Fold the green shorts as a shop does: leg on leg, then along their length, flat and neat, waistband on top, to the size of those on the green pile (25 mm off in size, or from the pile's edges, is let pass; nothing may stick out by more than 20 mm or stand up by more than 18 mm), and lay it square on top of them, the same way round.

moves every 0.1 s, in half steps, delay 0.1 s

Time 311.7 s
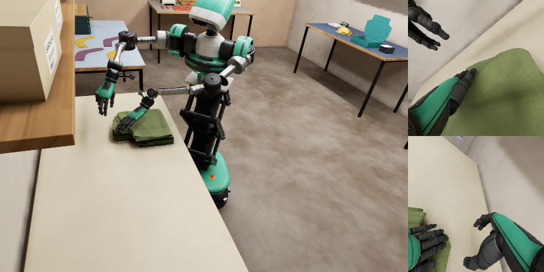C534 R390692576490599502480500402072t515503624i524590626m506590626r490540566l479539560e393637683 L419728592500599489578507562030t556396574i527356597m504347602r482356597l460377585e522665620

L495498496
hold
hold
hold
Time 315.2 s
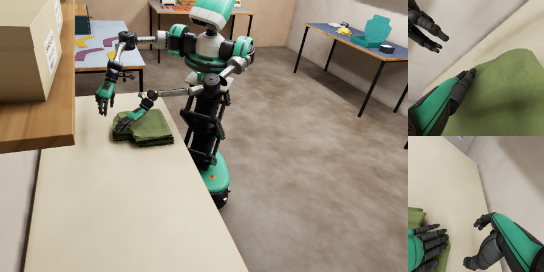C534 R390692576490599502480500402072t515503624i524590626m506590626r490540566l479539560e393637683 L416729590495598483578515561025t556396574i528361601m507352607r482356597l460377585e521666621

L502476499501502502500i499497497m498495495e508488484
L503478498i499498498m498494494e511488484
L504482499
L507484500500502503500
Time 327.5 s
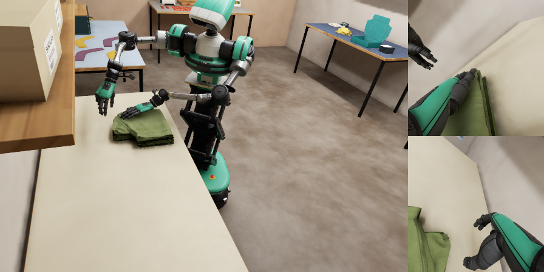C534 R390692576490599502480500402072t515503624i524590626m506590626r490540566l479539560e393637683 L416731620470594485585533542024t556396574i527362602m505353608r484361603l460378586e535680621

L503476500i500496496m500498499r499495495
L503478498m500495495
L506480498i500497498m499494494r500497497
L521482494i500498499r500499498
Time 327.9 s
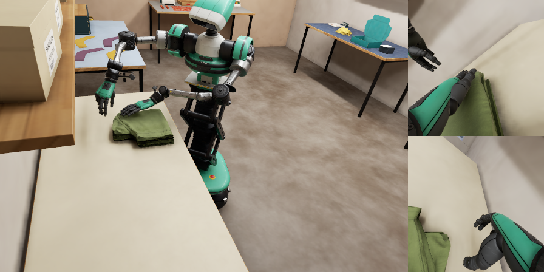C534 R390692576490599502480500402072t515503624i524590626m506590626r490540566l479539560e393637683 L417726620471595485585532542027t556396574i527358598m505351606r482356599l460377585e535679619

L539484488m500497497r500499499
L560486480502502499500i500499499e556492465
L575486473502504499500i500499498e573488460
L585488470e585488463
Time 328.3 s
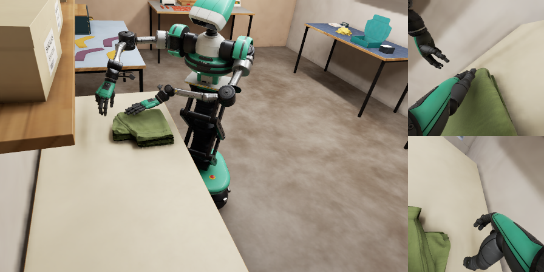C534 R390692576490599502480500402072t515503624i524590626m506590626r490540566l479539560e393637683 L427723617471595486585532541030t556396574i527356597m505347602r482355597l460377585e543678614

L591492468500504497500
L589496468i500499498
L581496471502502499500i500499498
L575500473502502499500i500498497e576482487
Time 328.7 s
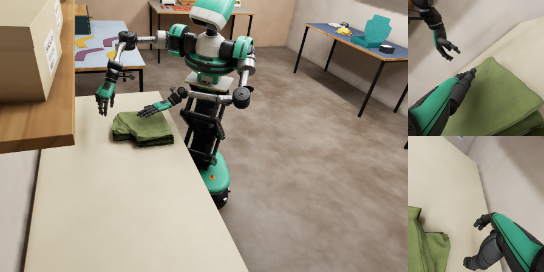C534 R390692576490599502480500402072t515503624i524590626m506590626r490540566l479539560e393637683 L444721611472595487586531540029t556396574i527358599m505347602r482355597l460377585e562676607

L569502472500502500500i500498497e571480491
L565504473500502500500e568482496
L563506474500502500500e566482500
L562508476500502500500
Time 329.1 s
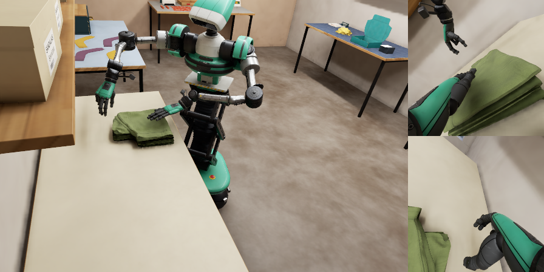C534 R390692576490599502480500402072t515503624i524590626m506590626r490540566l479539560e393637683 L459721605471595487587531538028t556396574i526359600m505347602r482355597l460377585e578672606

L559508478
L554510479500502500500
L551510478
L545510480
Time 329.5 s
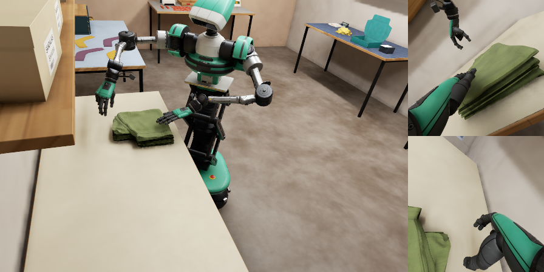C534 R390692576490599502480500402072t515503624i524590626m506590626r490540566l479539560e393637683 L473724599470595487587532537028t556396574i526359600m505347602r482355597l460377585e591669607

L541510481500502500500
L538508484
L535508486
L524506492
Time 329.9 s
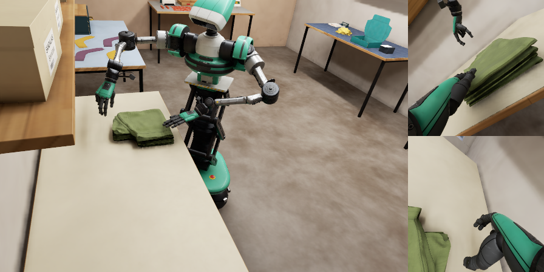C534 R390692576490599502480500402072t515503624i524590626m506590626r490540566l479539560e393637683 L482725595470595488587532536028t556396574i526359600m505347602r482355597l460377585e600666610

hold
L502500499
hold
hold
L495500494
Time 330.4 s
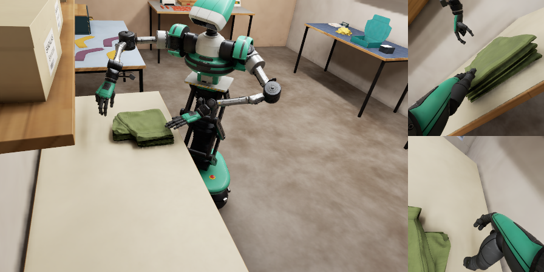C534 R390692576490599502480500402072t515503624i524590626m506590626r490540566l479539560e393637683 L484726595470595488587532536028t556396574i526359600m505347602r482355597l460377585e602665610

L487498483
L481496475498498501500e478494484
L475496471e475494484
L473498465500496500500
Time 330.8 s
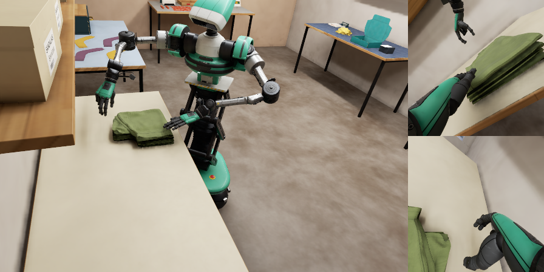C534 R390692576490599502480500402072t515503624i524590626m506590626r490540566l479539560e393637683 L482726591470595487587533537028t556396574i526359600m505347602r482355597l460377585e599664609

L471496462
L470496460500496500500
L467496460
L464498457500496500500
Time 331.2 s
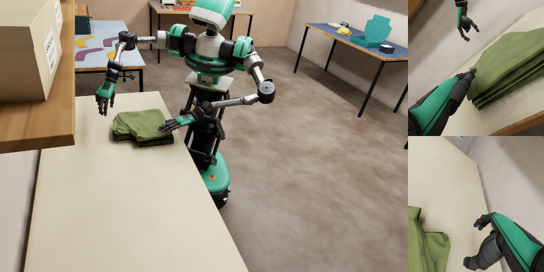C534 R390692576490599502480500402072t515503624i524590626m506590626r490540566l479539560e393637683 L475726583471595487586532539028t556396574i526359600m505347602r482355597l460377585e592664605

L463498455
L463498455498496501500
L462498456498496501500
L460498455500496500500e448490487
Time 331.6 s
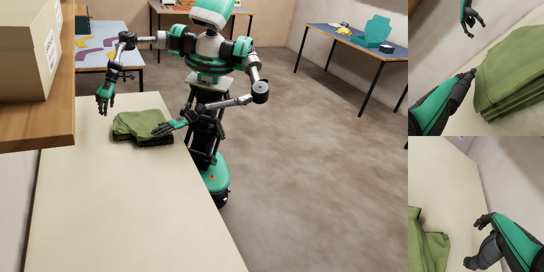C534 R390692576490599502480500402072t515503624i524590626m506590626r490540566l479539560e393637683 L467725574471595486585532541028t556396574i526359600m505347602r482355597l460377585e583663602

L456500453498496501500e443488488
L455502451498496501500
L454506450500494503500
L455506451
